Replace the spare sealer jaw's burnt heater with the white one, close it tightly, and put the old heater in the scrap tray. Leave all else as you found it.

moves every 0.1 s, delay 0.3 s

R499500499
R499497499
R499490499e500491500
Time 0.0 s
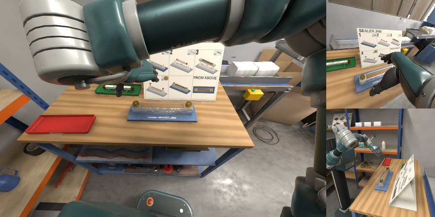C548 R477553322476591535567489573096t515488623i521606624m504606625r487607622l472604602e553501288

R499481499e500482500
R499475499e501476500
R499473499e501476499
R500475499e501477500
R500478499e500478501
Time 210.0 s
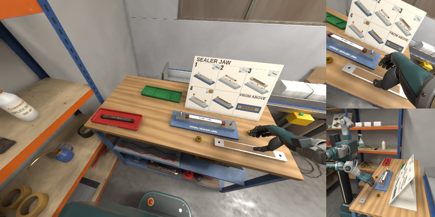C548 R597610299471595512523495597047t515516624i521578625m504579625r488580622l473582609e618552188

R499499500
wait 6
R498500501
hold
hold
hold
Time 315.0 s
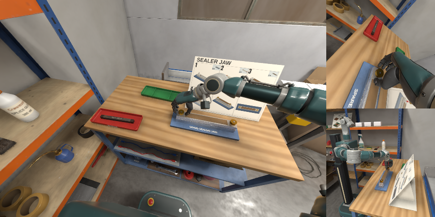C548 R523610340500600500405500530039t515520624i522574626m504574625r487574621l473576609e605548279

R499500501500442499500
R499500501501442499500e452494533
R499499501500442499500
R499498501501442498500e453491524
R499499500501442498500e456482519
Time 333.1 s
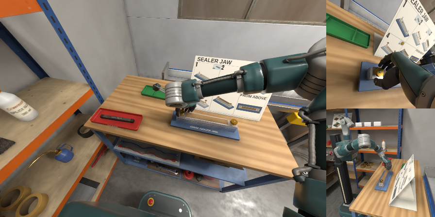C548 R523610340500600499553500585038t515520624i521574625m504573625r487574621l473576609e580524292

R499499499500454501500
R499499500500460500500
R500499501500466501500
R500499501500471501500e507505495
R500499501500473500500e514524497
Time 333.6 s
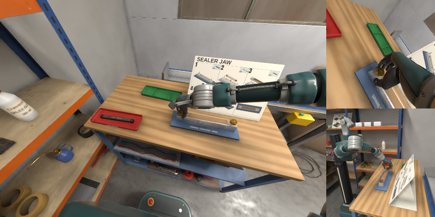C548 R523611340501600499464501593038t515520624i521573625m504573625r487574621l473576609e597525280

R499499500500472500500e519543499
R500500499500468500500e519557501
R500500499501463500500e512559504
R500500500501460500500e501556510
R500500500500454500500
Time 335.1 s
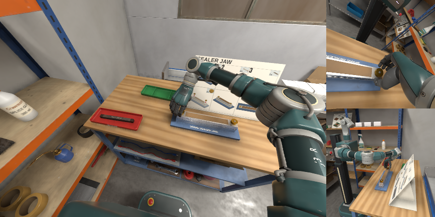C548 R524610340498600500452499412038t515520624i521574625m504574625r487574621l473576609e580555299

R499499500501461498500e480482505
R500500500501477498500
hold
hold
hold
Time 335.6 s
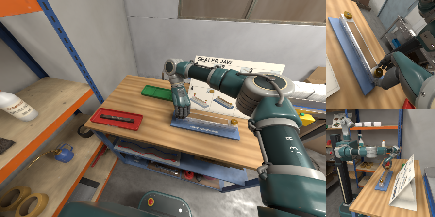C548 R524610340499600500538500407038t515520624i521574625m504574625r487574621l473576609e565548304

hold
Rt500503500i500498500m500497500r500498500l500497500
Rt500508500i500492500m500492500r500492500l500492500
R499500500500501500500t500506500i500494500m500495500r500494500l500494500
R499500500500502500500t500507499i500497500m500499500r500494500l500495500
R499500499500503500500t500501500i500499500m500498500r500499500
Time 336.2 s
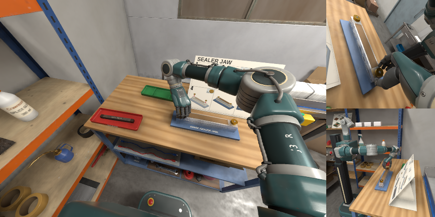C548 R524610341500600500545500411033t515523624i521571625m504571625r487572621l473573609e564546304

R499499499500505500500t500503500i500501500m500495500r500495500l500495500
R499499499500509500500t500498500m500495500
R499500499500514500500t500502500i500498500m500500499e501500500
R499500499500523500500t501512497i500493499m500498499
R499499499500533500500t502521494i500488497m501495498l500499500
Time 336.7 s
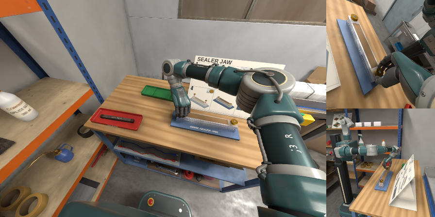C548 R524610341500600500540500408025t515527624i521568625m504566626r487565621l472567609e564546304

R499500498501545500500e523506493
R499500498501553500500i499489497m500493498r500499500l500499500
R499499497500558501500r500498500l500498500e540504484
R499500497500559501500t502520493i499488496m500492497
R498500497500559501500t502518494i499489497m501494498e547496472
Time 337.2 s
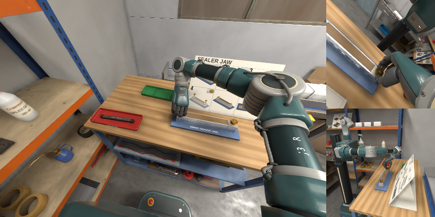C548 R524610340500600500485501401021t515530624i522566625m504566625r487563621l473564609e570548302

R498500497501559501500t502521493i499488496m501493497
R498500498501559501500t503524492i499488497m501493498e542489467
R498500498500558501500t503527490i499486496m500492497
R497500498500554501500e525477472
R497500498500550501500
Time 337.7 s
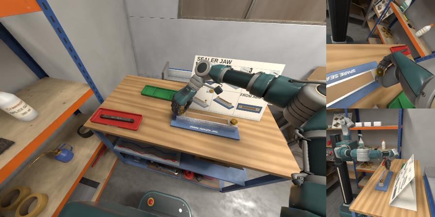C548 R524610340500600500408500461021t515529624i522565625m504565625r487561621l473562609e591547291

R497500498501543500500t504526490
R497500498501534500500e493458491
R496500498500527500500
R496500499500525499500
R496501499500525499500e451438504
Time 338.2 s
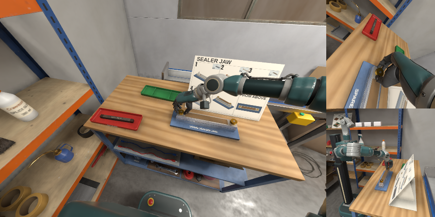C548 R524610340500600500411500545020t514530624i522565625m503566625r487561621l473562609e602534279

R498500498500521499500e452447503
R498500498500516499500e474474501
R499500498500514499500
R498500499501514499500t507526490m501490497
R498500499501514499500
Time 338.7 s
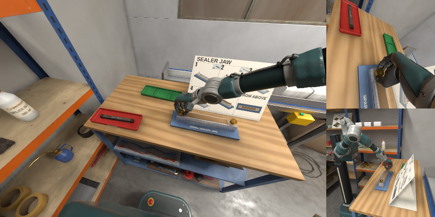C548 R524610340499600499438500578020t513530624i522564625m503566625r487561621l473562609e585507278

R498500499501513499500
R498500499500513499500
R498500499500513499500
R498500499500520499500
R498500500500536499500e487506515
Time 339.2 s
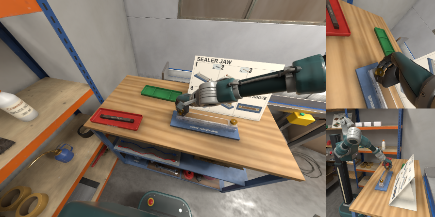C548 R523610340499600500456500590020t514530624i522565625m503566625r487561621l473562609e589512278

R498500500500551499500e479512524
R498500500501558498500
R499500500500559498500t506525491i498485495m501490496
R499500500500559498500
R500500500500559499500
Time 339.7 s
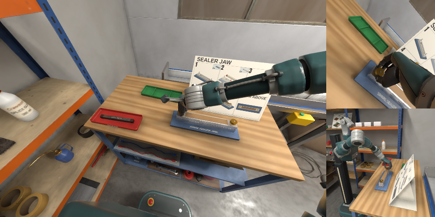C548 R523610340498600500514501599020t515531623i522566625m503566626r487561621l473562609e586516284

R500500500500559499500
R501500499499559499500
R500499499500500500500e500501500
Rt513525491
hold
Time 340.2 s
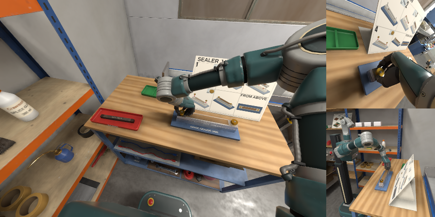C548 R523610341499600501592501540020t511531623i522565625m503567625r487561621l473562609e568522296

Rt506525490m501494497
hold
R499500500500500500500
hold
hold
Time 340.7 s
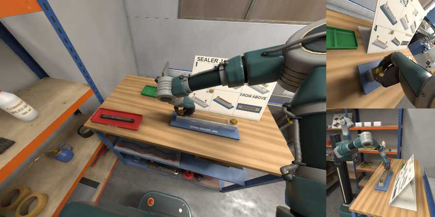C548 R523610341498600500587501549020t516530624i521567625m503564625r487561621l473562609e568522297

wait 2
R498499501500498498500t503514496i499490497m500496499
R497499502500496497500t500501500i500499500m500499500e500507503
R497499502500492497500t500499500i500501500m500501500r500501500l500501500e507511502
R498499502500486499500t501498500i500501500m500501500r500502500l500502500
R498500501500472500500t501499500i500502500m500502500r500503500l500503500
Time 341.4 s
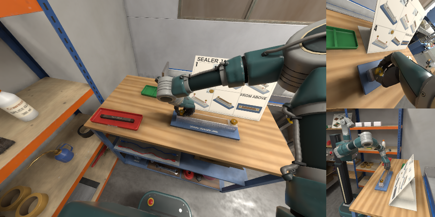C548 R523610340499600500587501550020t516530624i521567626m503564625r487561621l473562609e568522297

R499499500500460500500t501498500i500503500m501502500r500504500l500504500
R499499498500453500500t500492500i500507500m501507499r500511500l500511500e536496480
R499499498500452500500t499491500i500504500m501507500r500510500l500511500
R499499498501451500500t499493500m500505500r500508500e537499475
R499500499501451499500t500498500
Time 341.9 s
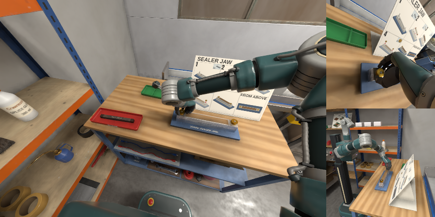C548 R523610341500600500564500577026t516527624i521570626m503568625r487564621l473565609e576524294

R499499499500451499500
R499499499500453500500
R500499499500457500500e521505483
R499499499500463500500
R499499500500477501500
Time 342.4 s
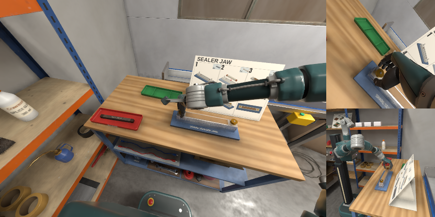C548 R523610341501600500486500599039t515519624i521574626m504574625r487574621l473576609e593523283

hold
hold
hold
R499500498t500503500i500496499m500498500r500498500l500498500e504506499
Rt500508500i500490499m500492500r500492500l500492500e506509499
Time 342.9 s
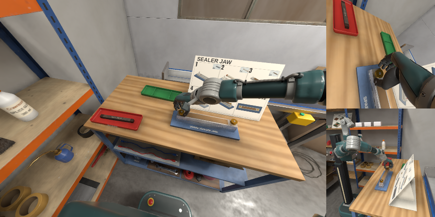C548 R523610341500600500439500580039t515520624i521574626m504574625r487574621l473576609e599524278

R500500497500501500500t500506500i500494500m500494500r500494500l500494500e505509499
R500499498500502500500t500507499i500497500m500499500r500495500l500495500e504508499
R499499498500503500500t499500500m500499500e504507499
R499500498500505500500t500503500i500495500m500496500r500495500l500495500
R499500498500509500500t500497500i500496500
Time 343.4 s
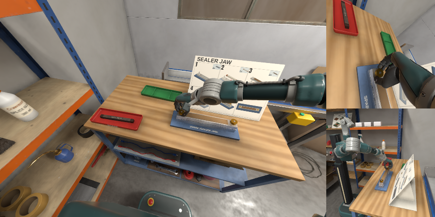C548 R523610340500600500440500580026t515526624i521567625m504568625r487568621l473570609e600527278

R499500499500514499500t500501500i500499500m501500500
R499500498500523499500t501511497i500495498m500498498
R500500499500533500500t502522493i500490496m500495497
R499500499500544500500t503526491i499485495m500492497e481501519
R499500500501552500500t504523492
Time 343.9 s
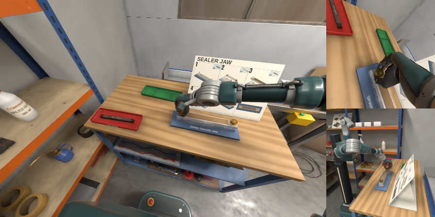C548 R523610340500600500454500589026t515526624i521566626m504568626r487563621l473565609e601528278

R500499501501556499500m501490498r500499500l500499500e460496531
R502499501500558499500m501489497
R504500500500558499500t507521493m500487496e456499528
R505500499500556499500t511521493i499491497e460505524
R501499498500498500500t514522492e502501499 B500500500
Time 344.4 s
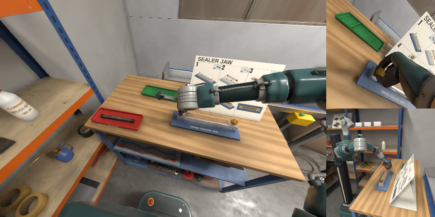C548 R523610340499600500532500595019t510532623i522563624m505570626r487562621l473564609e591529288

Rt504523491i498491497m500486496r500497500l500497500
Rt500519492m501487496r501497499
Rt495512495i499491497r501497499
Ri499490497m501487496r501497499l500498500
Rr500498500
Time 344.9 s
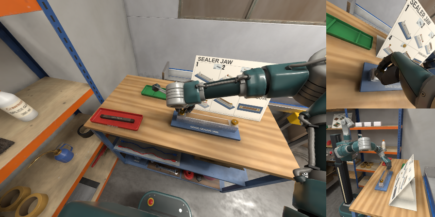C548 R522610341499600501557500582003t524545619i522559624m503568626r487561621l473563609e582529293

R502500496499499499500t494505498i499493498m501489497r500501500l500501500
R503500495498498499500t492491503i499504500m501497498r500508501l499508500
R504501494498494499500t491478505i500513501m501504498r500513501l499513500
R505501494498489499500t491474505i500515501m501505498r500513501l499513500
R506502493499478499500t488471505i499514501m501505499r500509500l501509500
R505502494499467500500t487476502i499505500e529500480
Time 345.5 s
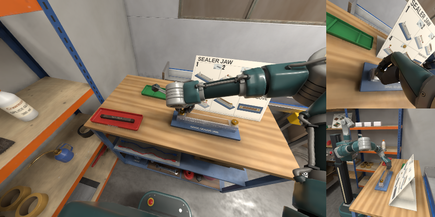C548 R522609341500600501556499583004t524545620i522559624m503569627r488561621l472562609e582529293

R502500497499460500500t497494500m500501500e533501476
R499499499500458500500t501503500
R498500499500458500500t503506500e527503477
R499501499500458501500
R499500499499459501500
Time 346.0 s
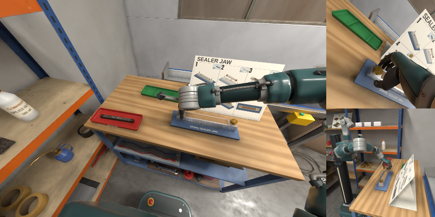C548 R524610339501600499517501599046t512514625i521575625m504574625r488574622l473576609e592529286

R499500499499462501500
R498498500500474501500e503495494
R498498501501488501500
hold
R499500499
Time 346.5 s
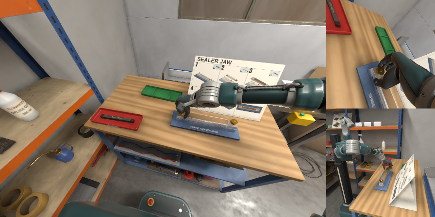C548 R524610339501600498449502586040t515519625i521574625m504574625r488574622l473576609e602530277

hold
Rt500504500i500497500m500496500r500496500l500497500
Rt500510500i500491500m500491500r500491500l500492500
Rt500511500i500488500m500489500r500489500l500489500
R499500499500501500500t500504499i500499500m501500500r500497500l500496500
